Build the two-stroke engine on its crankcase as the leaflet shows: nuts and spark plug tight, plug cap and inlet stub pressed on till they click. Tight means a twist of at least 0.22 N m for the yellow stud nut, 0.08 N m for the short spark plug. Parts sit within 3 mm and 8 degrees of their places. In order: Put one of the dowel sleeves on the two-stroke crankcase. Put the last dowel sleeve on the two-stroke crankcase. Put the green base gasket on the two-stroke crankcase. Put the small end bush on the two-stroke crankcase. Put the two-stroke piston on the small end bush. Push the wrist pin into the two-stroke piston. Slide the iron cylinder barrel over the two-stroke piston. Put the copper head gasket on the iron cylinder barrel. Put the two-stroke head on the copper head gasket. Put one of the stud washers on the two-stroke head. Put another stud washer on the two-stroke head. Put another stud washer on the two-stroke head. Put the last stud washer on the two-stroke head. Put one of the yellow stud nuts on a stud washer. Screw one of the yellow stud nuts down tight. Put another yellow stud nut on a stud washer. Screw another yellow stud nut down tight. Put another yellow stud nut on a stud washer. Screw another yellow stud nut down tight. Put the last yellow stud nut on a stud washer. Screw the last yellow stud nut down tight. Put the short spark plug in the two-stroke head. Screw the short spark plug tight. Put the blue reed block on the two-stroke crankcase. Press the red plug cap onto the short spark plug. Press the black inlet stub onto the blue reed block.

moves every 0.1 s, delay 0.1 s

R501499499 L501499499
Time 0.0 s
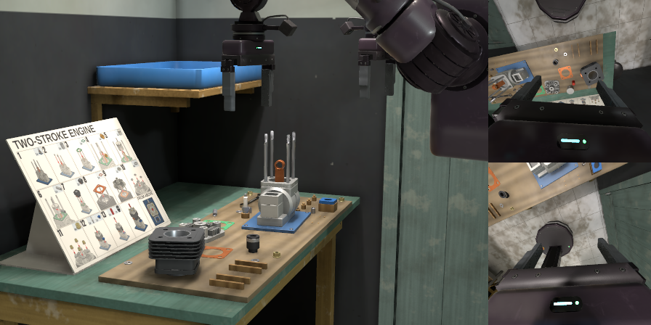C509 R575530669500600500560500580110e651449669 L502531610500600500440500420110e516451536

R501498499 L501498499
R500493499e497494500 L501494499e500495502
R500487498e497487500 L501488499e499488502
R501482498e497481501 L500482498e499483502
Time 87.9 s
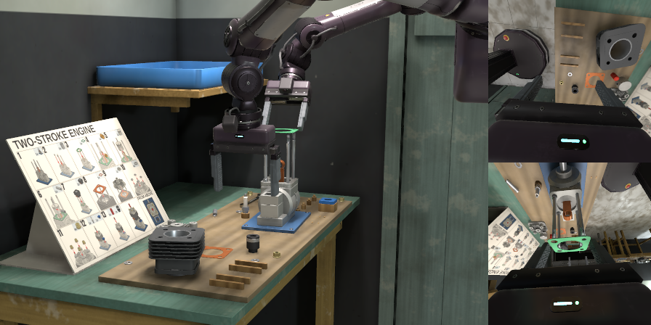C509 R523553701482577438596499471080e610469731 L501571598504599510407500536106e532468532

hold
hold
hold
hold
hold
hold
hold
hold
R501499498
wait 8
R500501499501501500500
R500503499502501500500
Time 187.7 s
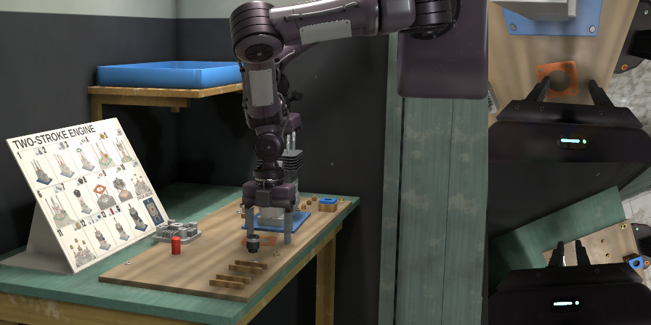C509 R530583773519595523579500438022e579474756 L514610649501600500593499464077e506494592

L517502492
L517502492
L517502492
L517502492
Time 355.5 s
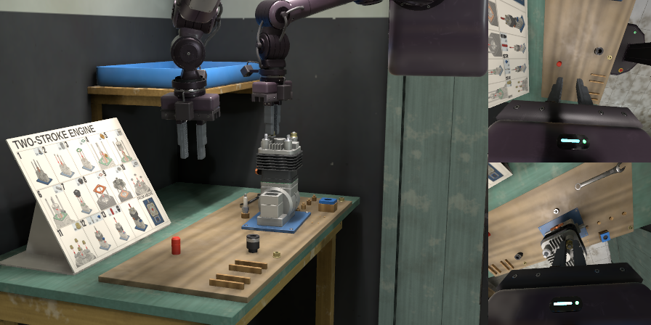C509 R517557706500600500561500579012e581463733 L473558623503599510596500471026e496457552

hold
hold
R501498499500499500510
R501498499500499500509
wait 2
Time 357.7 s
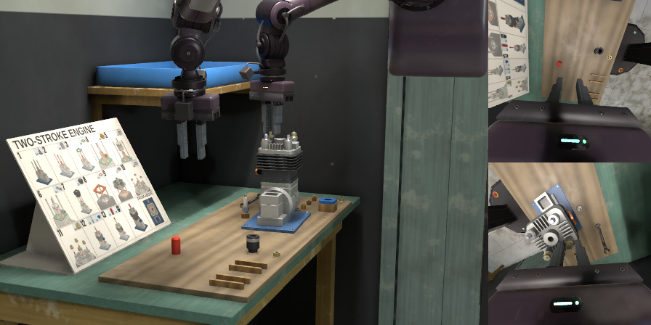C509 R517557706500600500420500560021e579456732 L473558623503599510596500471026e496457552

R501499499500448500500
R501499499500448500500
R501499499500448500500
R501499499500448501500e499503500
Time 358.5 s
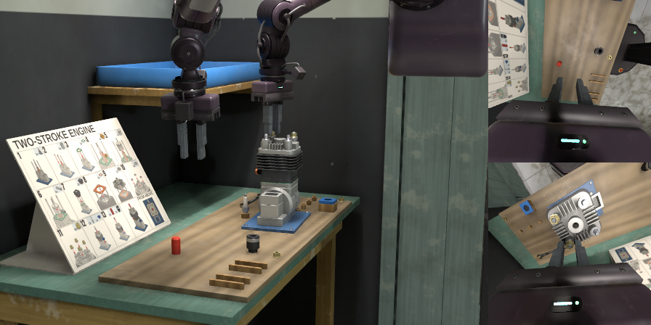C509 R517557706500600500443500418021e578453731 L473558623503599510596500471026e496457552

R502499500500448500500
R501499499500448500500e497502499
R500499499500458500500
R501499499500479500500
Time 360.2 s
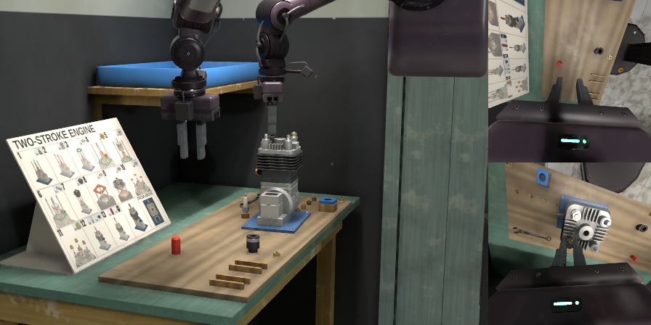C509 R517557706500600500491500400012e579456732 L473558623503599510596500471026e496457552

R501499499500550500500
R501499499500549500500
R501499499500549500500
R501499499500549500500e497505499
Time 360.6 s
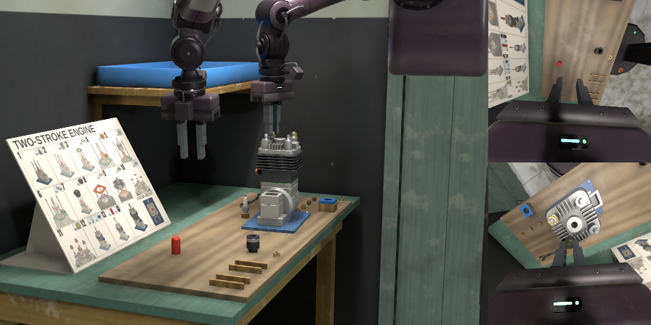C509 R517557706500600500431500427012e580460733 L473558623503599510596500471026e496457552

R501499499500549500500
R501499499501549500500
R501499499501549500500
R501499499500550500500e496497498
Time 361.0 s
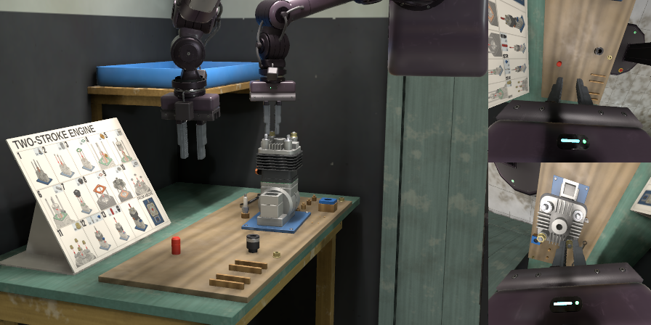C509 R517557706500600500400500495012e581462733 L473558623503599510596500471026e496457552

R501499499500550500500
R501499499500549500500
R500499499500549500500e497498499
R500499499500549500500e494495497
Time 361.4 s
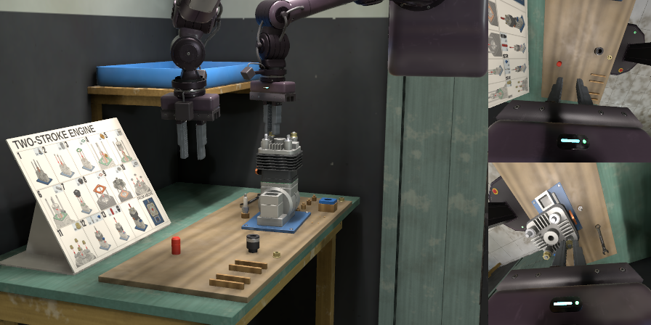C509 R517557706500600500431500573012e581463733 L473558623503599510596500471026e496457552

R500499499500549500500
R500498499500549500500e497504499
R500498499500549500500e496497498
R500498499500549500500
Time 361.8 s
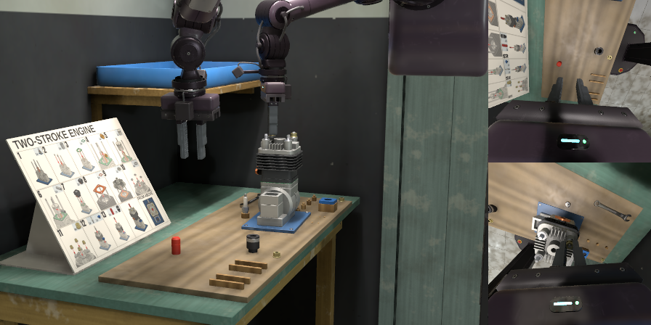C509 R517557706500600500500500600012e581463733 L473558623503599510596500471026e496457552

R500498499500549500500e499502500
R500498499500540500500
R500498499500520500500
hold
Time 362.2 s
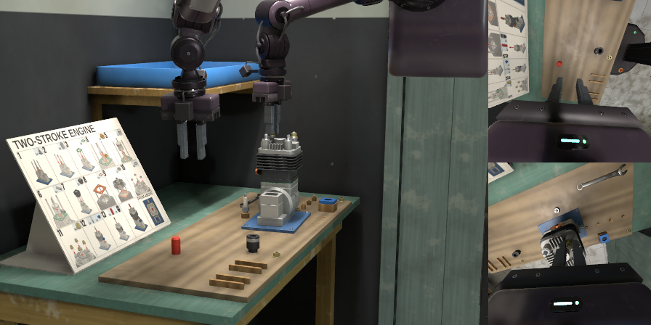C509 R517557706500600500557500582012e581463733 L473558623503599510596500471026e496457552

hold
hold
hold
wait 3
R500498499501500500510
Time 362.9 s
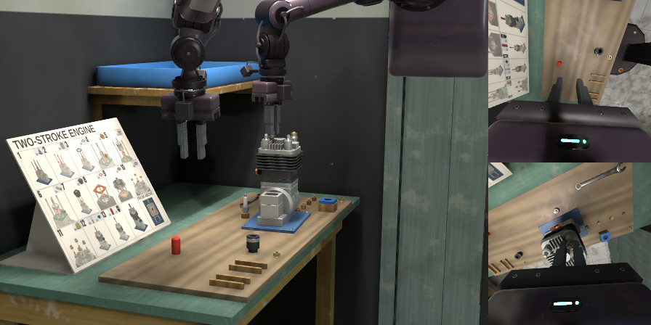C509 R517557706500600499561500580012e581463733 L473558623503599510596500471026e496457552

R500498500501500500509
R500498499500500501500
hold
R502500499500498500500
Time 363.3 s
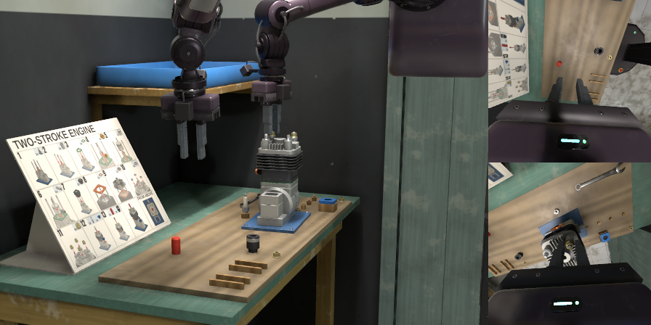C509 R516557706500600500561500579022e581463733 L473558623503599510596500471026e496457552

R502500499500494500500
R501500499500492500500
R501499499500491500500
R501499499500484500500
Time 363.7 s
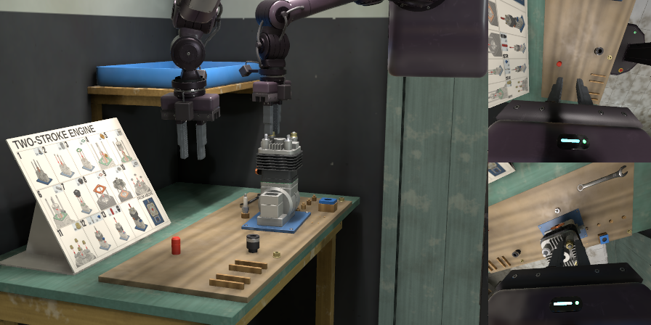C509 R517557706500600500556500583021e581463733 L473558623503599510596500471026e496457552

R501500499500468500500e494495497
R501500499501455500500
R501499499501451500500
R501499499500450500500e495493497
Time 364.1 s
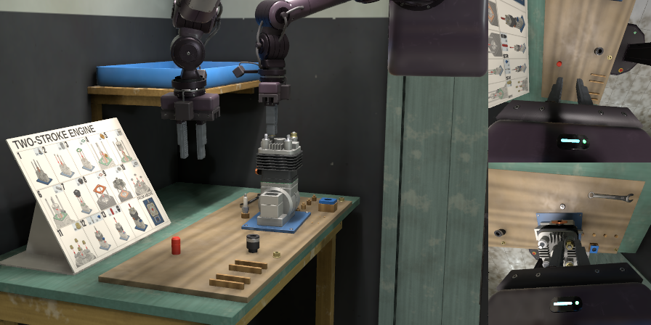C509 R517557706500600500521500598021e580461733 L473558623503599510596500471026e496457552

R501499499500449500500
R501498499500449500500
R501499499500450500500e494492496
R501499499500450500500
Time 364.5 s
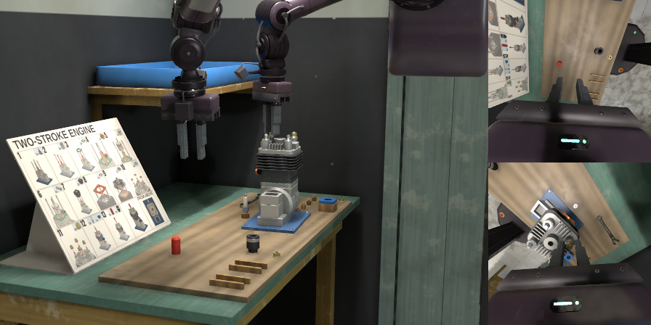C509 R517557706500600500439500579021e580459732 L473558623503599510596500471026e496457552

R501499499500449500500
R502499499500457500500
R501499499500478500500
hold
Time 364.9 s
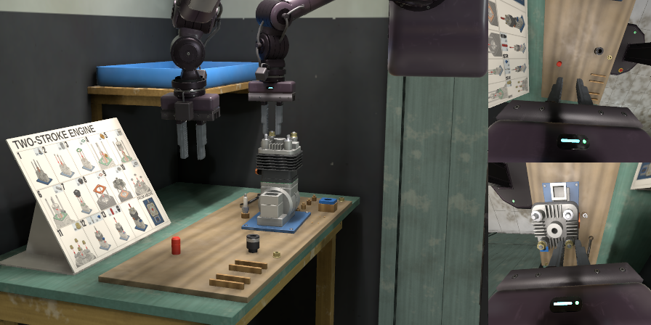C509 R517557706500600500402501518021e579456731 L473558623503599510596500471026e496457552

hold
R501499499500500501479
hold
hold
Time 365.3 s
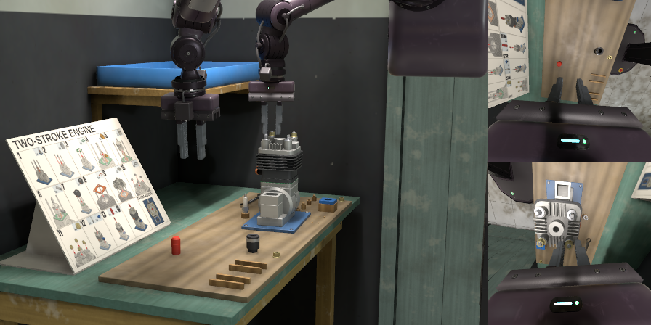C509 R517557706500600500401500512021e579456732 L473558623503599510596500471026e496457552

hold
hold
hold
R501499499500507500500e496499498
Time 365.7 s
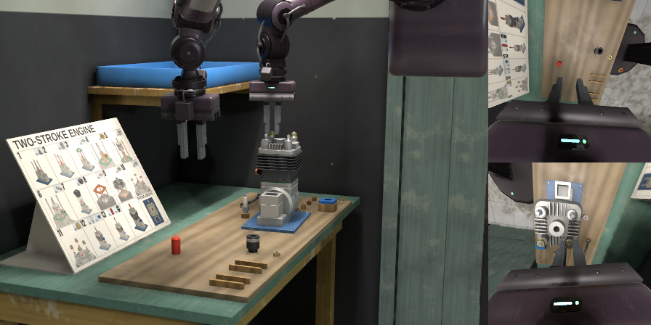C509 R517557706500600500401500512012e579456732 L473558623503599510596500471026e496457552

R501499499500525500500
R501499499500540500500
R501499499500545500500e498505500
R501499499500545500500
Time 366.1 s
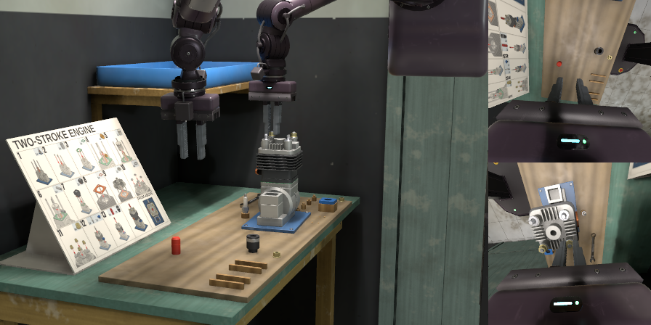C509 R517557706500600500411500546012e580457732 L473558623503599510596500471026e496457552

R500499499500545500500
R500499499500545500500
R500499499500545500500
R500499499500542500500e497503499
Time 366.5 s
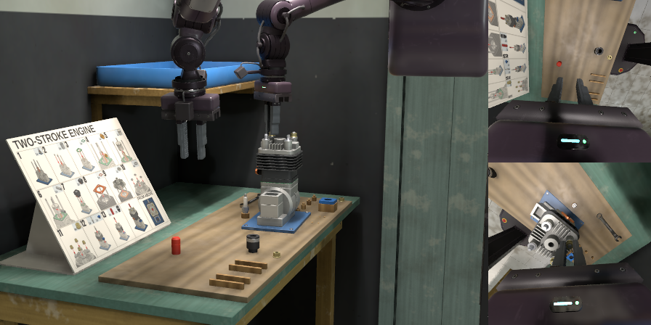C509 R517557706500600500461500592012e580460733 L473558623503599510596500471026e496457552

R500499499500535500500
R500499499500529500500
R500499499500528500500
R501499499500528500500
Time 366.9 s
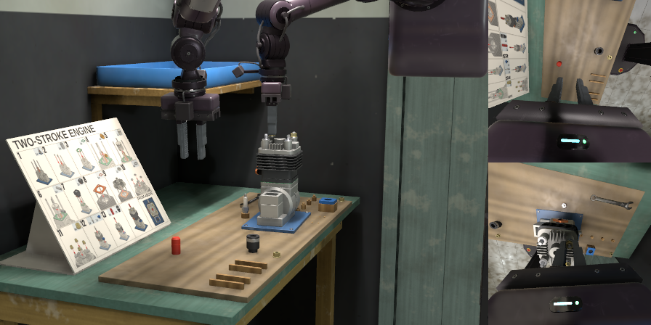C509 R517557706500600500515500599012e580461733 L473558623503599510596500471026e496457552

R501499499500527500500
R501499499500523500500
R501499499500513500500
hold
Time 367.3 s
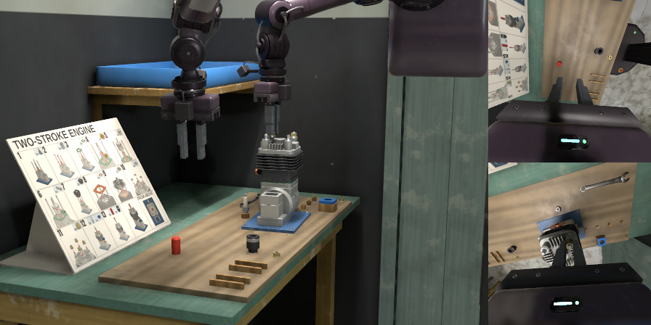C509 R517557706500600500552500586012e581463733 L473558623503599510596500471026e496457552

hold
hold
hold
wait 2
R501499499500501500510
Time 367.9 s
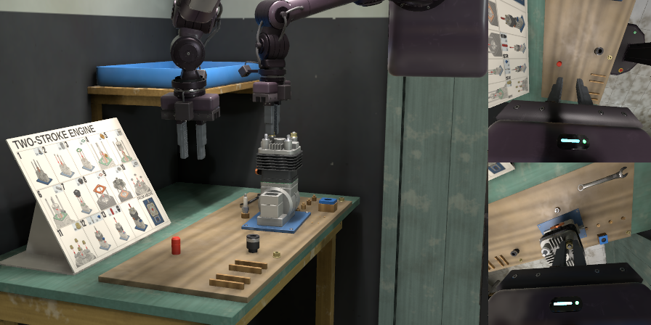C509 R517557706500600500554500584012e581464733 L473558623503599510596500471026e496457552

R501499499500501500509
hold
hold
hold
hold
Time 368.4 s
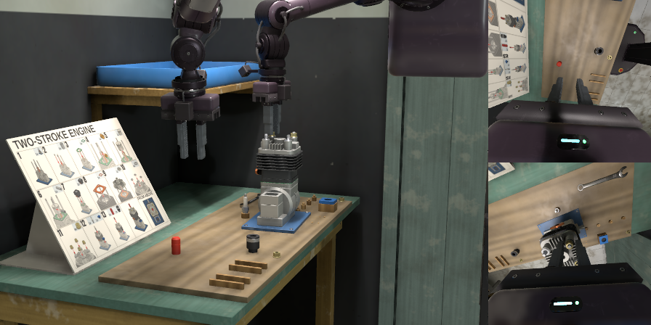C509 R517557706500600500555500584021e581464733 L473558623503599510596500471026e496457552

R501499499500499500500
R501499499500496500500
R501499499500493500500
R501500499500492500500e497496499
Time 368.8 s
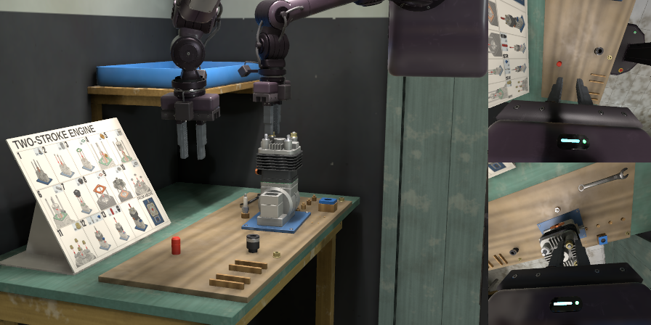C509 R517557706500600500553500585021e581464733 L473558623503599510596500471026e496457552

R501500499500490501500
R501499499500479501500
R501499499501467500500
R501499499501462500500
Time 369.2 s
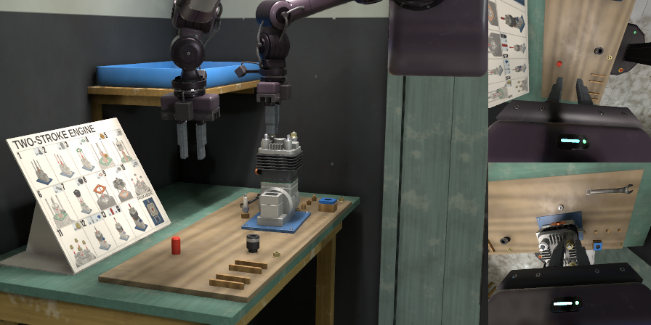C509 R517557706500600500527500596021e581462733 L473558623503599510596500471026e496457552

R501499499500461500500e495492497
R501499499500461500500
R501499499500463500500
R501500499500477500500
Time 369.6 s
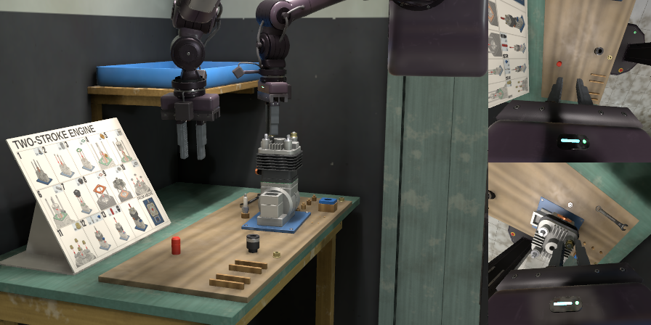C509 R517557706500600500468500595021e580460733 L473558623503599510596500471026e496457552

R500499499500492500500
R501499499
R501499499500500500479
hold
hold
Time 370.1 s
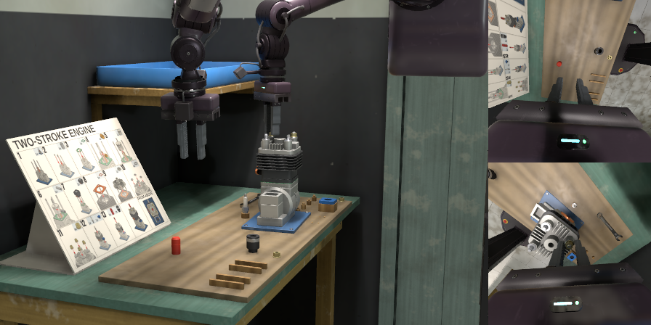C509 R517557706500600500455500589021e580459733 L473558623503599510596500471026e496457552

hold
hold
hold
R501499499501502500500
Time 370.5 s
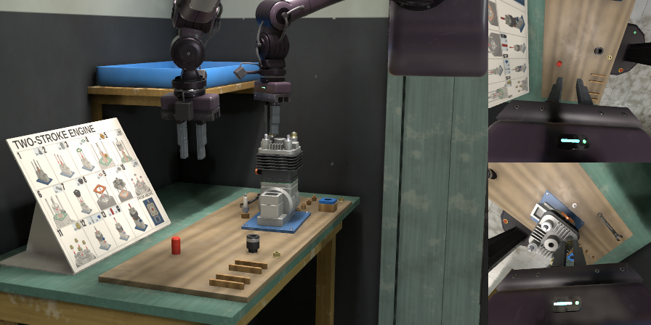C509 R517557706500600499455501589012e580459733 L473558623503599510596500471026e496457552

R501499499501511500500
R501499499500520500500
R501499499500517500500
hold
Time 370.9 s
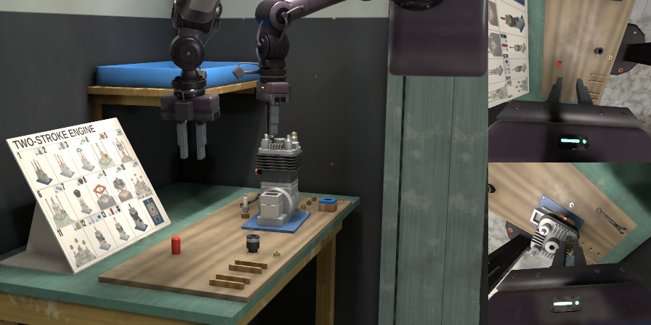C509 R517557706500600500471500596013e580460733 L473558623503599510596500471026e496457552

hold
hold
hold
R501499499500501500510
R501499499500501500508
